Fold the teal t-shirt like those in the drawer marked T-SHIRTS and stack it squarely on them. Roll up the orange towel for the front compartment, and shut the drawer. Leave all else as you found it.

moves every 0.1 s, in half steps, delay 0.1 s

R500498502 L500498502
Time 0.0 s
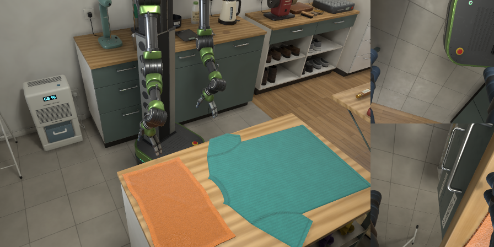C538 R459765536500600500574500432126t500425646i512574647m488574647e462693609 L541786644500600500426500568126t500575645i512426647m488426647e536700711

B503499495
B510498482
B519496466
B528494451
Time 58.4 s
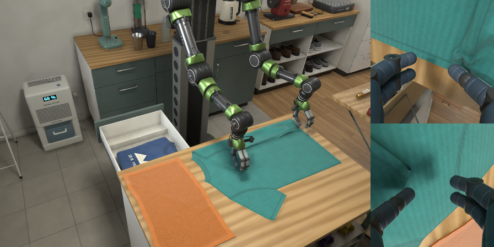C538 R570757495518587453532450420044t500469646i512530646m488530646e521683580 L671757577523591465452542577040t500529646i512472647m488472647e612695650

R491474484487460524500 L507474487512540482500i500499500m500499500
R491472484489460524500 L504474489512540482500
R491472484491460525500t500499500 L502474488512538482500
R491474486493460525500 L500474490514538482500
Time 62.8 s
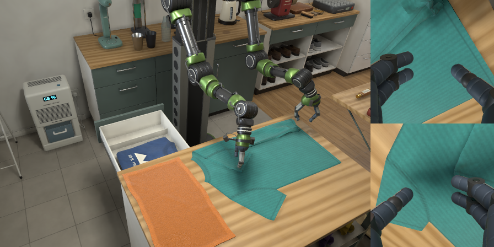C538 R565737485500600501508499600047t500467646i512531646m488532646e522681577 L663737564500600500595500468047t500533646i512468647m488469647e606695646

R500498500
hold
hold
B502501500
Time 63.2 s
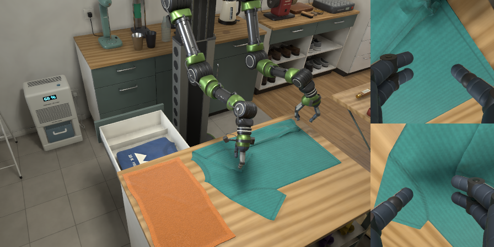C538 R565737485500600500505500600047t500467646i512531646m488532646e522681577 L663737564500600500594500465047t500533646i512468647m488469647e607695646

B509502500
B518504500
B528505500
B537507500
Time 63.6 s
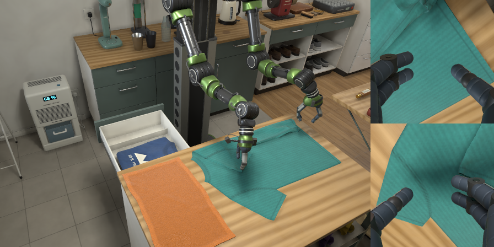C538 R568737481501600500505500600047t500467646i512531646m488532646e524680574 L666736561500600500594500465047t500533646i512468647m488469647e609695643

B544509500
B548510500
B549510500
B548509500
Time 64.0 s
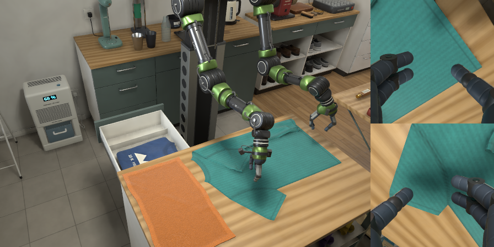C538 R581737465500600500506500600047t500467646i512531646m488532646e536680559 L678737544500600501594500465047t500533646i512468647m488469647e620694628

B546509500
B542508500
B536507500
B528506500
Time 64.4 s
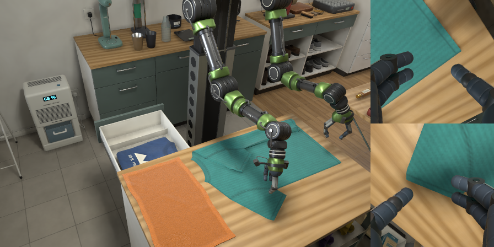C538 R593737450500600500506500600047t500467646i512531646m488532646e548681544 L690737529500600500594500465047t500533646i512468647m488469647e633695613

B518504500
B508502500
hold
hold
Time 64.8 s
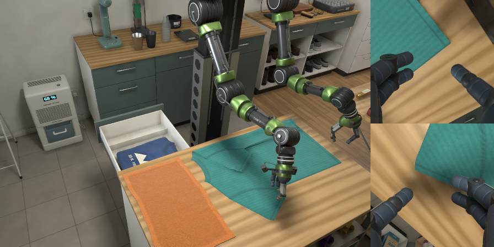C538 R597737444500600500506500600047t500467646i512531646m488532646e553681537 L695737523500600501594501465047t500533646i512468647m488469647e638695606

hold
hold
hold
hold
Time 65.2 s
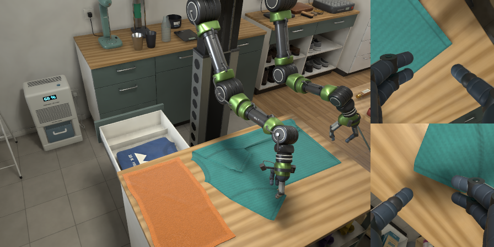C538 R597737445500600500506500600047t500467646i512531646m488532646e553681537 L694737524500600500594500465047t500533646i512468647m488469647e638695606

hold
hold
hold
R498504502e503502495 L498506502e503506495
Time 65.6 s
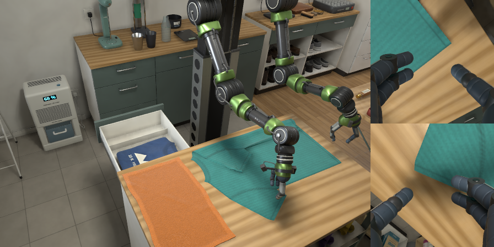C538 R597737445500600500506500600047t500467646i512531646m488532646e553681537 L694737524500600500594500465047t500533646i512468647m488469647e638695606

R500520500e503518495 L500522500e503520495
R500540500e503534495 L500540500e503538496
R500556502e503546496 L500556500e500548498
R500562502e503550496 L500562502e500552498
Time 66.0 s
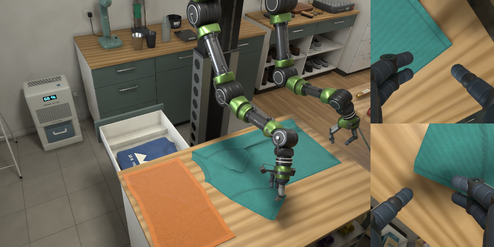C538 R597741444500600500506500600047t500467646i512531646m488532646e553683537 L694742524500600500594500465047t500533646i512468647m488469647e638697606

R498560502e503550496 L497560504e500552498
R498554502e503550496 L497554504e501552496
R498542502e501550496 L500542502e503552495
Re503538496 L500524502e503538495
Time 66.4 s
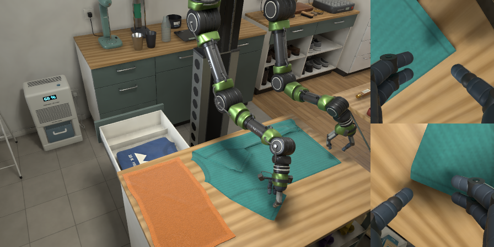C538 R597752444500600500505500600047t500467646i512531646m488532646e553692537 L694752524500600500594500465047t500533646i512468647m488469647e638706606

hold
hold
hold
hold
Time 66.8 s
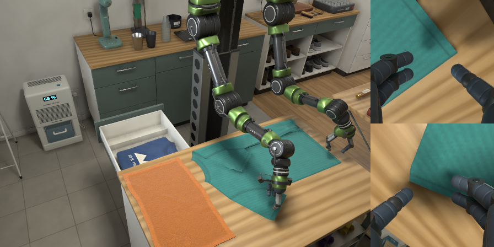C538 R597754444500600500506500600047t500467646i512531646m488532646e553697537 L694754524500600500594500465047t500533646i512468647m488469647e638712606

hold
hold
R504516503 L498516500
R507532504500498500500 L498534500
R511544506 L498546500500498500500
